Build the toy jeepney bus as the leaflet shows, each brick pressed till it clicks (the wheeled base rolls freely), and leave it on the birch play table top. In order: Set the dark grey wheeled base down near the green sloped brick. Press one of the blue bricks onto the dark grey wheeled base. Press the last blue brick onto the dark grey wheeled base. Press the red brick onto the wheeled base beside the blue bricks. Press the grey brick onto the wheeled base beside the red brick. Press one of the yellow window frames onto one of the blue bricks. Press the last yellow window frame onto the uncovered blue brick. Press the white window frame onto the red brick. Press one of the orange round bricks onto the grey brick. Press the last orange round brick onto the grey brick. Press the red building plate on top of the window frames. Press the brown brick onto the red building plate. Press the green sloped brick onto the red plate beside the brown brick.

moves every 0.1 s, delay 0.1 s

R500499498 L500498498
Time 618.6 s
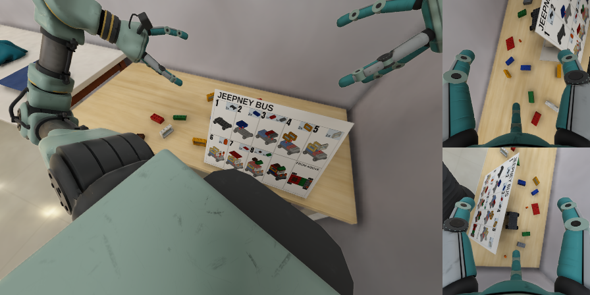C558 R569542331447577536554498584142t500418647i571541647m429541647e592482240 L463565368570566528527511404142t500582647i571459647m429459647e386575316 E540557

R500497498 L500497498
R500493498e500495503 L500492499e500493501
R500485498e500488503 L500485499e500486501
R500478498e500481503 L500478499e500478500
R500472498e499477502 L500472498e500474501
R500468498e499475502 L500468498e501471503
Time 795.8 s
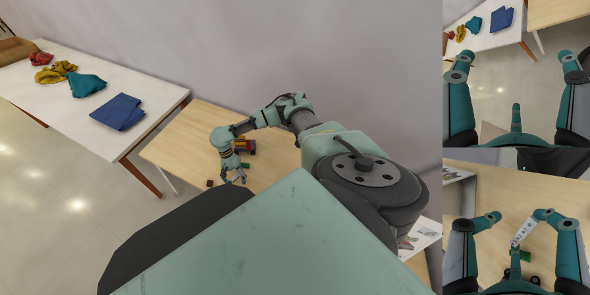C555 R520671324537585462441553561064t500463646i537520647m463519647e559585348 L359566239495566575599511496142t500582647i571459647m429459647e385576150 E468555

R525482515500491500500i478495495m522496495
R537478526500485500500i477495495m523496495
R543478534499481500500m523496494
R544480542499479500500i476495494m524496494
R541482548499478500500i475496494m525496494
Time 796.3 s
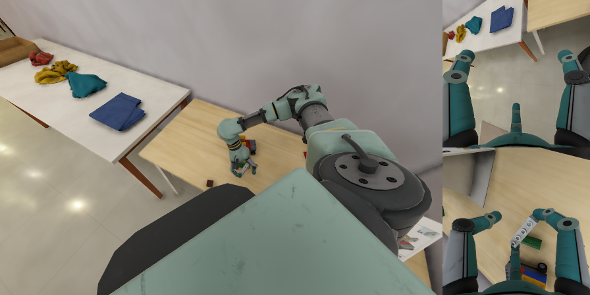C555 R536662338545585472428553544064t500463646i537519647m463519647e569577348 L359566239495566575599511496142t500582647i571459647m429459647e384576150 E468555

R536484553500478500500m526496493
R530486557500478499500i474496493
R522489560500477499500i473496493m527496493
R514494562500477499500i472496493m528496493
R504501563500477500500m529496492
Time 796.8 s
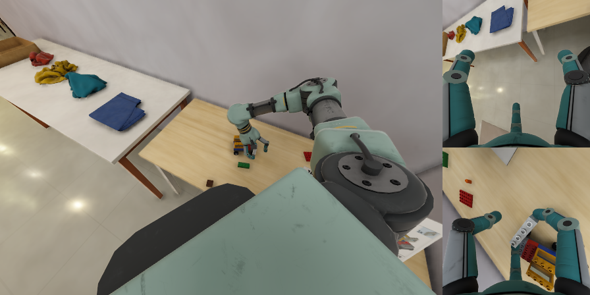C555 R547657364552585488417553517064t500463646i537519647m463519647e573573348 L359566239495566575599511496142t500582647i571459647m429459647e384576150 E468555

R497510558501479500500i471496492
R492520543501482500500i470496492m530496492
R492524526501487500500m531496491
R495518512i469496491
R498508504501497500500i468496491m532496491
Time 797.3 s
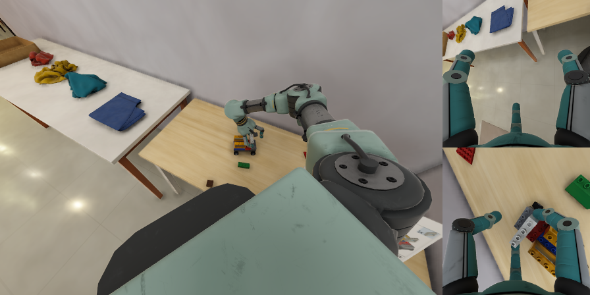C555 R545664379554584499416554500064t500463646i537519647m463519647e565579348 L359566239495566575599511496142t500582647i571459647m429459647e385576150 E468555

Rm533496490
Ri467496490
Ri466495490m534496490
Rm535495489
R500500499500500501500i465495489
R499502499500500503500i464495489m536495489
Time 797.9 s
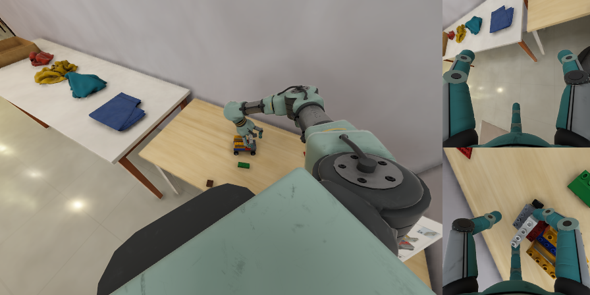C555 R544665380554584500416554500064t500463646i537519647m464519647e565580348 L359566239495566575599511496142t500582647i571459647m429459647e385576150 E468555

R499503498500500505500m537495488
R500504498i463495488
R500503499500501503500i462495488m538495488
R500503500i461495487m538495487
R500502500m539494487
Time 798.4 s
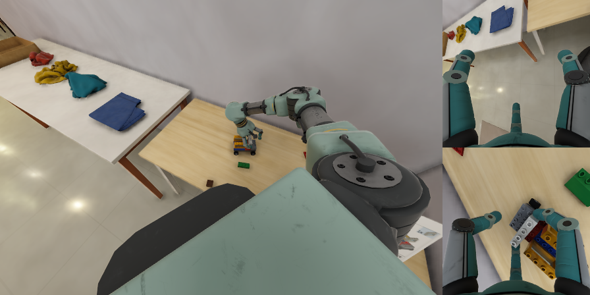C555 R543667380549587499413549500064t500463646i537519647m464520647e566580348 L359566239495566575599511496142t500582647i571459647m429459647e384576150 E468555

R500502499i460495486m539494486
R501501499m540494486
Ri459495486
Ri459494485m541494485
Ri458494485
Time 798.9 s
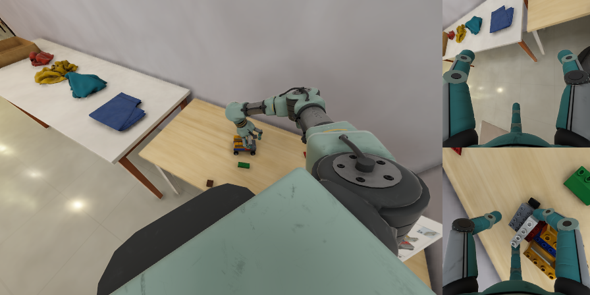C555 R543668380549587499413549500064t500463646i537519647m464519647e566581348 L359566239495566575599511496142t500582647i571459647m429459647e385576150 E468555

Ri457494484m542494484
hold
Ri456494483m543494483
R501499499
R502497499
R502496500
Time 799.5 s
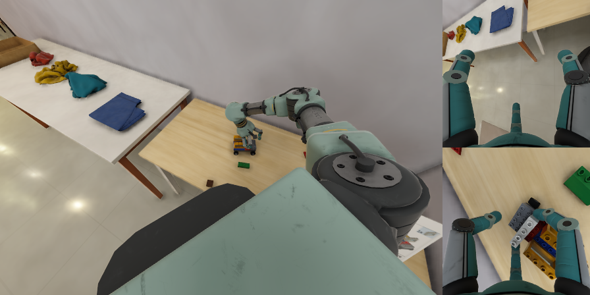C555 R543667379549587499413549500064t500463646i537519647m464519647e566581348 L359566239495566575599511496142t500582647i571459647m429459647e385576150 E468555

R502497500500499500500i455494482
Rm544494482
R501500499i455495482
R501501499
hold
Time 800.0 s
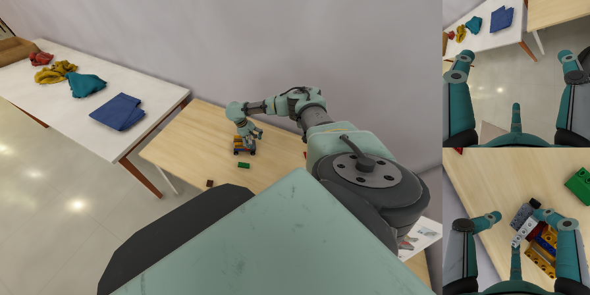C555 R544667380549587500413549500064t500463646i536520647m464520647e566580347 L359566239495566575599511496142t500582647i571459647m429459647e385576150 E468555

R501502500
hold
Rm545495482
R501501499
hold
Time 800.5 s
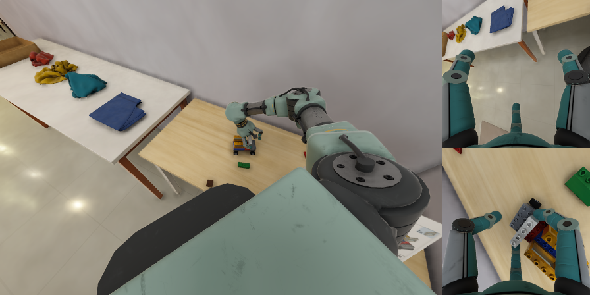C555 R544668380549587500413549499064t500463646i536520647m464520647e566581348 L359566239495566575599511496142t500582647i571459647m429459647e385576150 E468555

hold
Ri455495482
hold
hold
Ri454495481m545496481
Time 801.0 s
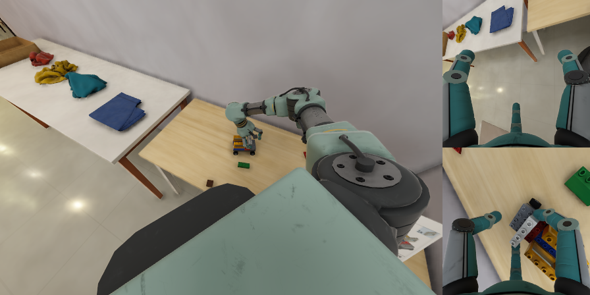C555 R543668380549587500413549500064t500463646i536520647m464520647e566581348 L359566239495566575599511496142t500582647i571459647m429459647e385576150 E468555

R502500499i454496481
R502498499
R501497499
hold
R500497500m546495481
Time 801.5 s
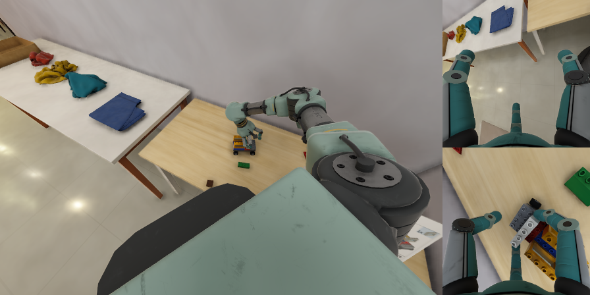C555 R543667380549587500413549500064t500463646i536521647m463521647e566580347 L359566239495566575599511496142t500582647i571459647m429459647e385576150 E468555

R500498500
R500500499
R501501499m546495481
R501502499
R501502500i455494481
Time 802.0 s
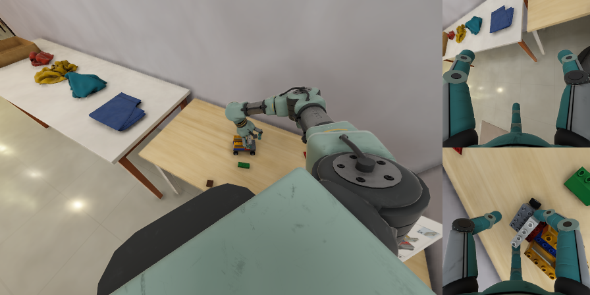C555 R543667380549587500413549500065t500463646i536521647m464521647e566581347 L359566239495566575599511496142t500582647i571459647m429459647e385576150 E468555

hold
hold
Rm546496481
hold
hold
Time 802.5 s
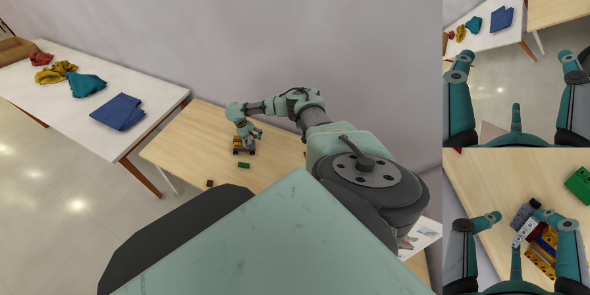C555 R543668380549587500413549499065t500463646i536521647m464521647e566581348 L359566239495566575599511496142t500582647i571459647m429459647e385576150 E468555

hold
R502501499
hold
R502503499
R502505499
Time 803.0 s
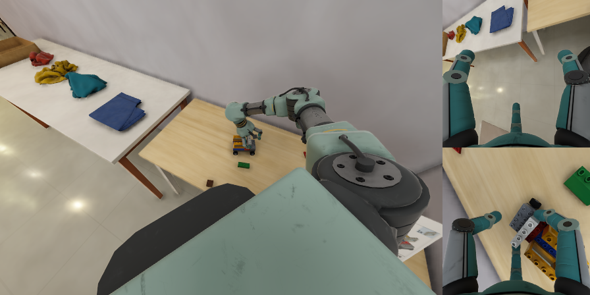C555 R543668380549587500413549500065t500463646i536521647m464521647e566581348 L359566239495566575599511496142t500582647i571459647m429459647e385576150 E468555

R502507499
R502509499
R502511499
R502511499i455494482
R503513499
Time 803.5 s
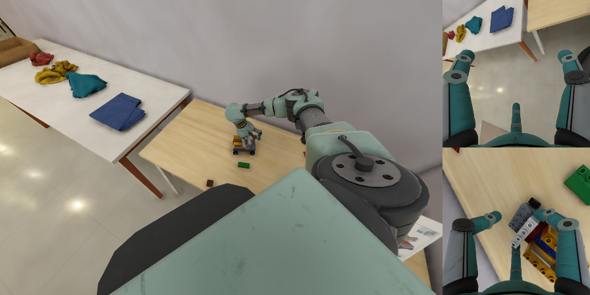C555 R543669380549587500413549500063t500463646i536519646m464519646e565582348 L359566239495566575599511496142t500582647i571459647m429459647e385576151 E468555

R504514499m546498482
R504513499
Ri454499483m546501483
R504508499
R504504498m545503484
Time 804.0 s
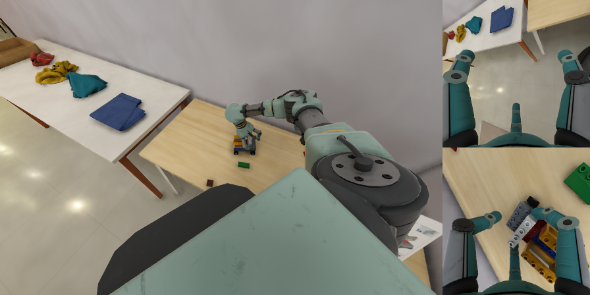C555 R543670381548588500412548500061t500463646i537515645m465515645e565583349 L359566240495566575599511496142t500582647i571459647m429459647e385575151 E468555

R505500498i454501484m545504484
R505497498i454501484m546504484
R505497499i453502483m546505484
Ri453501482m547504483
hold
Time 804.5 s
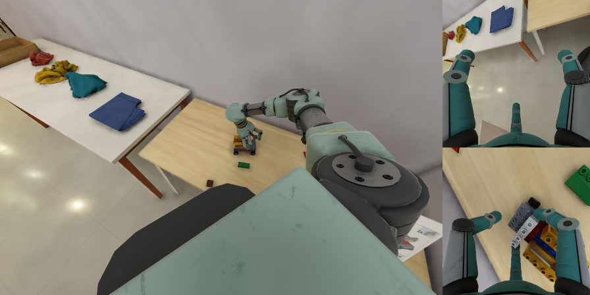C555 R544668380549587500413549500065t500463646i537522647m464522647e566581347 L359566239495566575599511496142t500582647i571459647m429459647e384576150 E468555

hold
Ri452496481
R502502499m547498481
Rm547497481
R502504499i453494481
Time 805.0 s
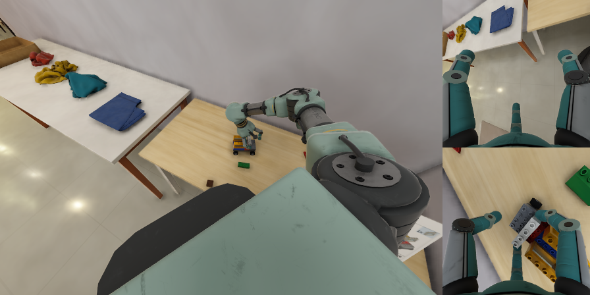C555 R544668380549587500413549500066t500463646i537524647m464523647e566581348 L359566239495566575599511496142t500582647i571459647m429459647e385576150 E468555

R501506499m547496481
R501509499m547496480
R501511499i453494481m546496480
R502513499
R502514498m546496481
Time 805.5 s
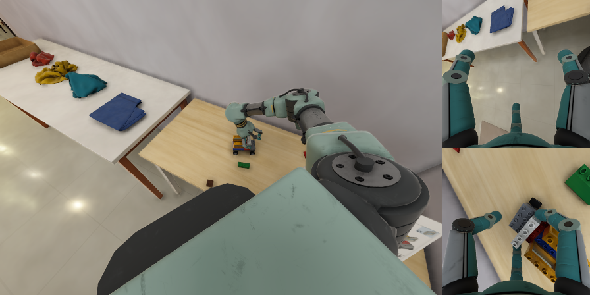C555 R543669381549587500413549500064t500463646i537520646m465520646e566582348 L359566239495566575599511496142t500582647i571459647m429459647e385576151 E468555

R503516498
R503517498
R504516498m546501482
Ri453501483m545503483
R504510498i452505484m544505484
